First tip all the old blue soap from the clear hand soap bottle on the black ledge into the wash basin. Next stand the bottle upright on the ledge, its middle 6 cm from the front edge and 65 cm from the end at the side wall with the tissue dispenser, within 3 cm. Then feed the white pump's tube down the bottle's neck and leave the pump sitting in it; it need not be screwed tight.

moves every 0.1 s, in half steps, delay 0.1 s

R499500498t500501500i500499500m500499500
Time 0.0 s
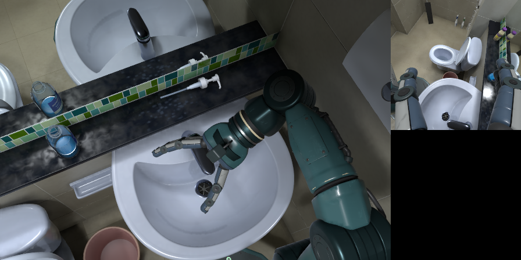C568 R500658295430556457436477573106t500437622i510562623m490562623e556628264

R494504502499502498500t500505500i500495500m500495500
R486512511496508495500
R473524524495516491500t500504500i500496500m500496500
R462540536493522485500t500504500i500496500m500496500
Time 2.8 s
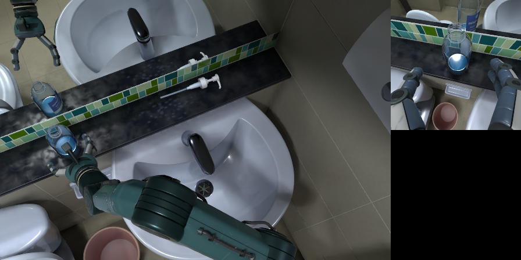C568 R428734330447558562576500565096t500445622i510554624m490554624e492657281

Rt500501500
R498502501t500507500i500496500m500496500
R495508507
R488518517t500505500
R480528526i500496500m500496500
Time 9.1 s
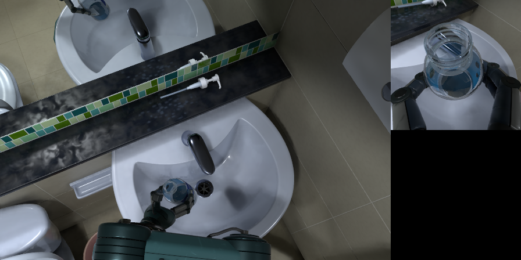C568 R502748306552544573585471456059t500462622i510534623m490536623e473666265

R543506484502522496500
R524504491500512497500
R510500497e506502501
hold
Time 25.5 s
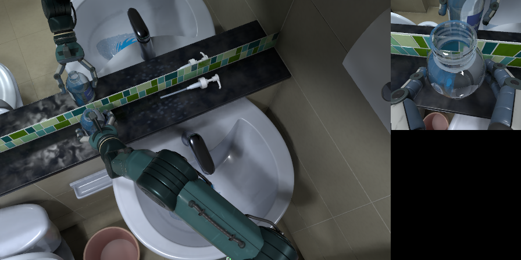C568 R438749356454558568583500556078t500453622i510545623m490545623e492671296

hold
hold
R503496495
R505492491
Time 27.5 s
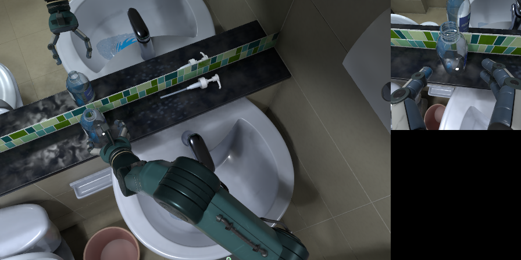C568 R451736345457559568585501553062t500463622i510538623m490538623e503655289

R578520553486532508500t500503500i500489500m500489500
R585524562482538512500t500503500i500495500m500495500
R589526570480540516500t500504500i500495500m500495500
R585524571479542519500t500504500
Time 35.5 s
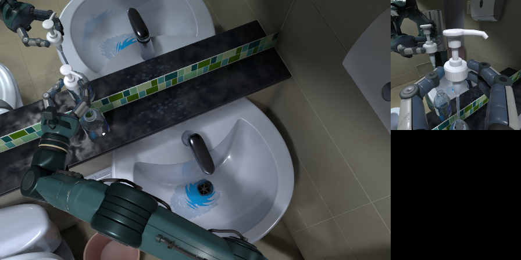C568 R437688354513500599599500487030t500478622i510522623m490522623e476658278

hold
hold
R503498500
hold
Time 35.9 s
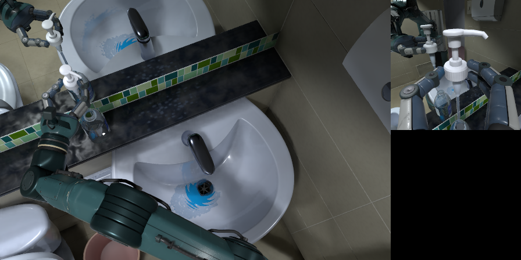C568 R437688354513500599599500487030t500478622i510522623m490522623e476658278

R503498500
hold
hold
R502502499
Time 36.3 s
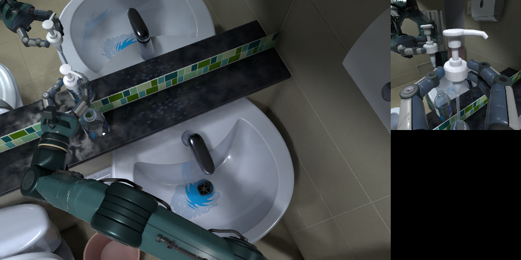C568 R437688355513500599599500487030t500478622i510522623m490522623e476658278

R502508499
R503516498
R503524498502500499500
R502532499
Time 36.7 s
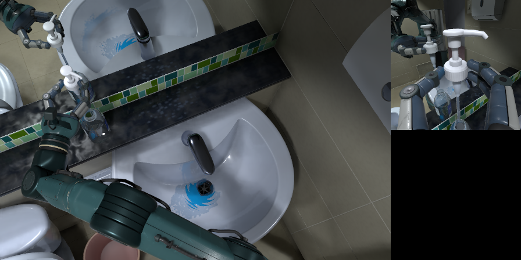C568 R437691354513500599599500487030t500478622i510522623m490522623e475660279

R502540499
R503548500e492534506
R503556500e492540506
R503564500497500500500e488548507
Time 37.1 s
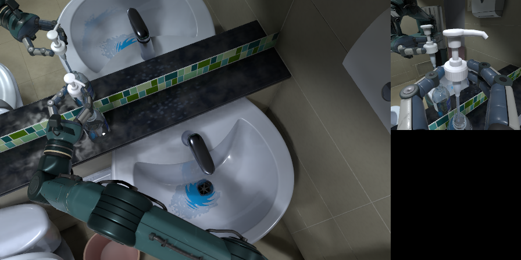C568 R437700355513499599599500487030t500478622i510522623m490522623e472668280

R502570499496500501500e485546504
R503570500493500501500e488544504
R503564500490500500500
R504556502488500502500
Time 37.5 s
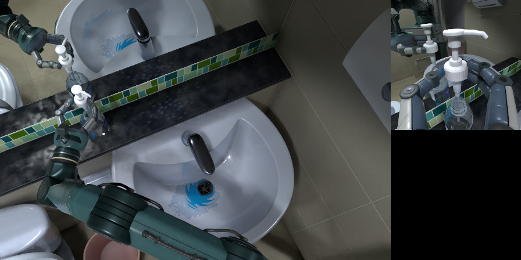C568 R437716355513503599599499487030t500478622i510522623m490522623e470677281

R503548500487500503500
R502538499488500502500
R502528499488498502500
R503518500
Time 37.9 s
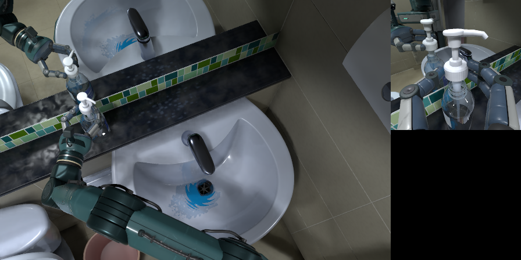C568 R437726355513512598599499487030t500478622i510522623m490522623e469680282

R503508500496500501500
R502502499
R502500499498500501500
hold
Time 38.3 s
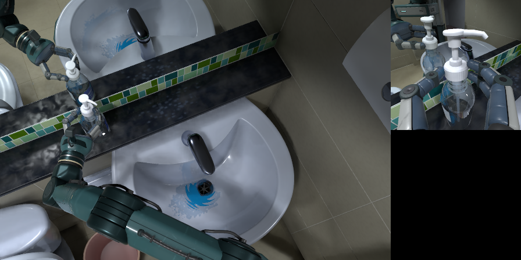C568 R437728355512515598599499487030t500478622i510522623m490522623e469680282

hold
R504500499
R504502499498500501500
R503502498
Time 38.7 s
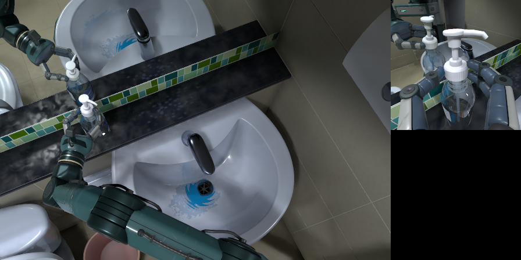C568 R437728355512515598599500488030t500478622i510522623m490522623e469680282

R502500496
R501498494
R501498494
R503498495
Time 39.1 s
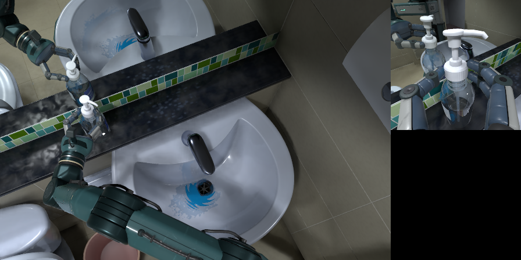C568 R437729355512516598599500488030t500478622i510522623m490522623e469680281

R505498496
R502498496
hold
R500500497
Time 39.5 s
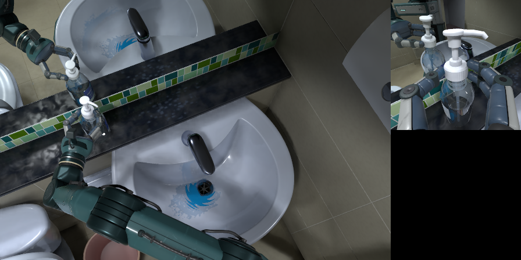C568 R437729354512516598599500488030t500478622i510522623m490522623e469680281

R504500499
R503500498
R502500499503500500500
R502500499504500499500
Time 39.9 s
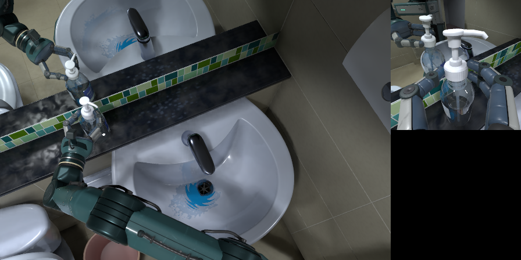C568 R437729354512516598599500488030t500478622i510522623m490522623e469680281

R503500498507500499500
R503500498510500500500
R502502499510500500500
R502502499512500498500
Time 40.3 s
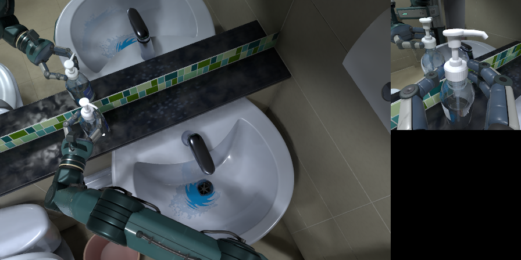C568 R437729354512510599599500488030t500478622i510522623m490522623e468684281

R500502497512500498500
R502502496512500498500
R503502498509500498500
hold
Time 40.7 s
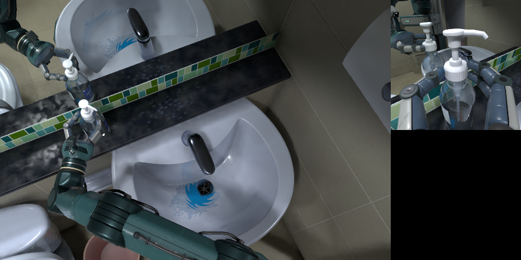C568 R437730354512503599599500488030t500478622i510522623m490522623e468687280

R502498499503500500500
R502498499
hold
hold
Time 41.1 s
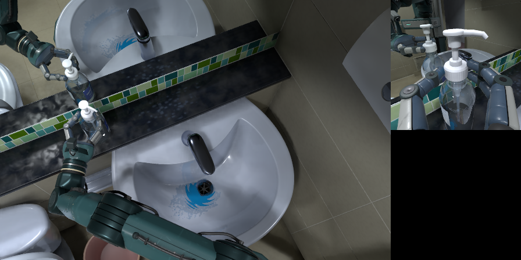C568 R437730354513500599599500487030t500478622i510522623m490522623e468689280

hold
R503500500
R503502500
R501504502
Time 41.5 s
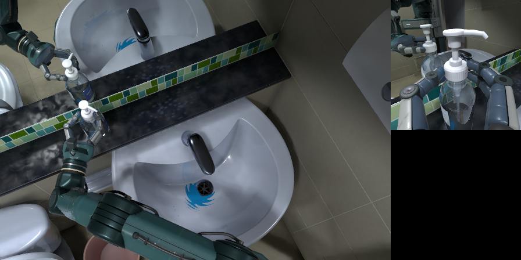C568 R437730354513500599599500487030t500478622i510522623m490522623e468689281

R501504502503500500500
R503504500
R503502500
hold
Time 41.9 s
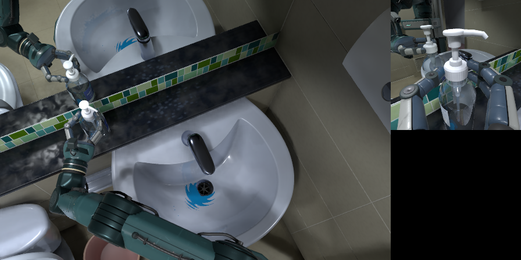C568 R437731354513499599599500487030t500478622i510522623m490522623e467691281

R503500500
hold
hold
hold
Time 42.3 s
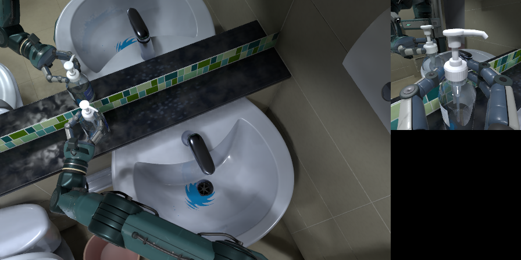C568 R437732354513499599599500487030t500478622i510522623m490522623e468692281

Rt500509498i500493498m500493498
Rt500504499i500497499m500497499
Rt500499500i500501500m500501500
Rt500498500i500502500m500502500
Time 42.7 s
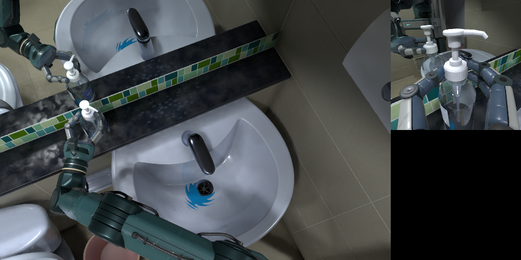C568 R437732354513499599599500487031t500477622i510522623m490522623e468692281

Rt500497500i500503500m500503500
Rt500496500i500504500m500504500
Rt500493500i500506500m500506500
hold
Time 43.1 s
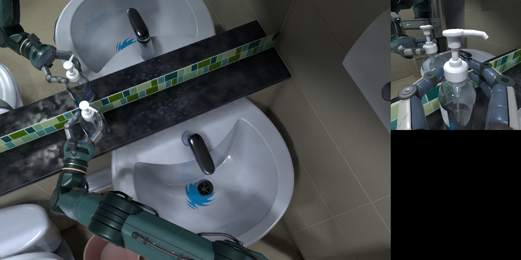C568 R437732354513499599599500487038t500474622i510525623m490526623e468692281

Rt500496500i500504500
hold
hold
R502498493
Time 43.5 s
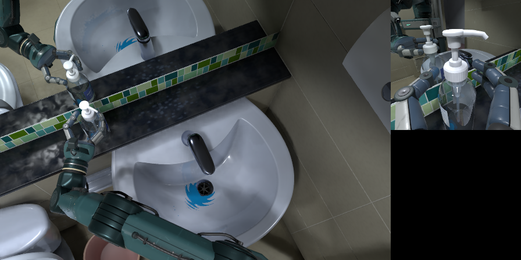C568 R437732354513499599599500487046t500469622i510529623m490529623e468692281

R502498486
R500498477
R498498466
R495494453496500501500
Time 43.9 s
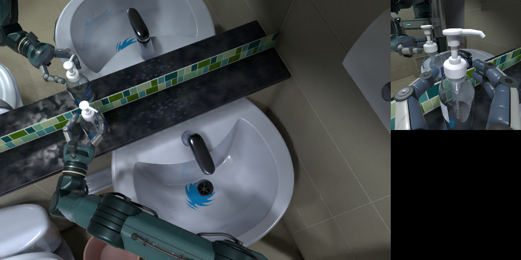C568 R437732352513499599599500487047t500469622i510530623m490530623e467691280

R494486444490500500500
R493480437484500502500
R493474434477500503500
R496472437477502503500
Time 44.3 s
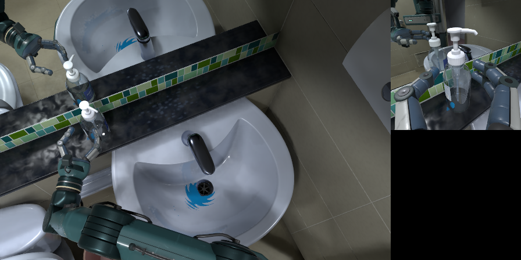C568 R435729338512508599599500488047t500469622i510530623m490530623e465678271

R498474446477502503500
R496480460481500502500
R497486474488500502500
R500492487493502501500
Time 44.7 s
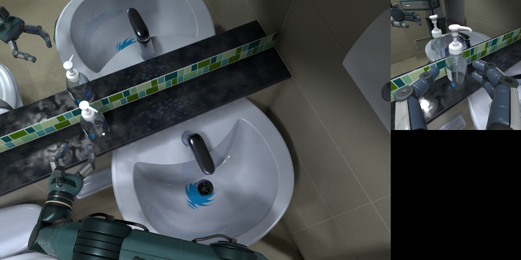C568 R434725328512523597599500488047t500469622i510530623m490530623e466668266

hold
hold
hold
hold
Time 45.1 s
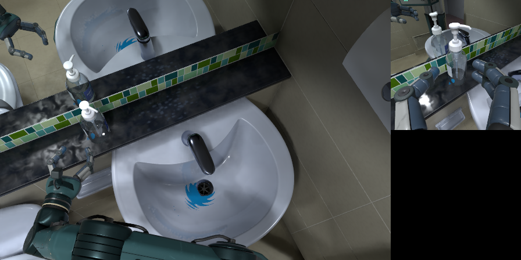C568 R434724327512525596599500487047t500469622i510530623m490530623e466667266

hold
hold
hold
hold
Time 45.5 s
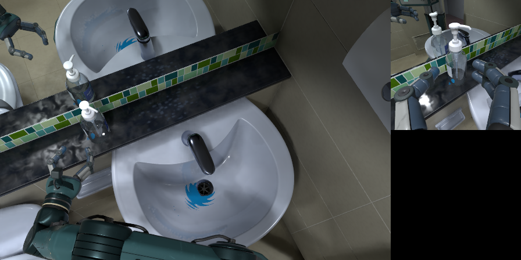C568 R434724327512525596599500487047t500469622i510530623m490530623e466667266

hold
hold
hold
hold
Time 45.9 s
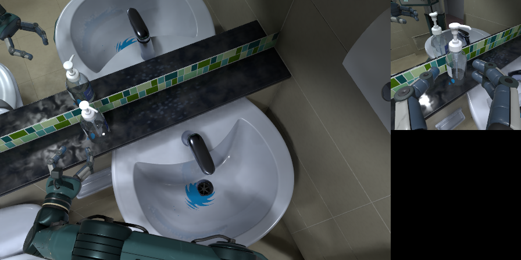C568 R434724327512525596599500487047t500469622i510530623m490530623e466667266

hold
hold
hold
hold
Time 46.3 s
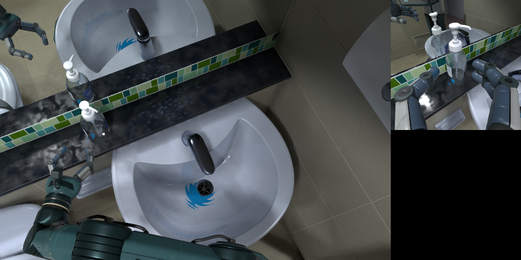C568 R434724327512525596599500487047t500469622i510530623m490530623e466667266

hold
hold
hold
hold
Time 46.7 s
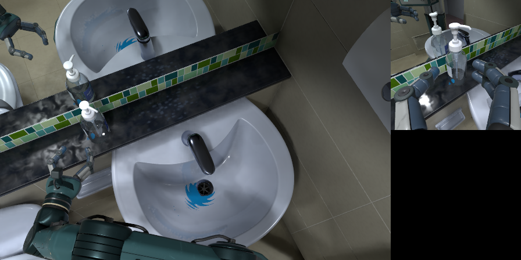C568 R434724327512525596599500487047t500469622i510530623m490530623e466667266

done
